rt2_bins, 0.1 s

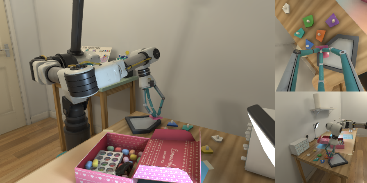R 517 145 64, 26 12 -96, -86 -43 -29, 8, tips 0 -11 199, 9 5 200, -8 5 199. Camera 1061 -609 462, -63 72 -29, 75 66 -1

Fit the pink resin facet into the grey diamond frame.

0 124 131 125 128 127 117 255 128 128 128 128 128 128 128 128 128
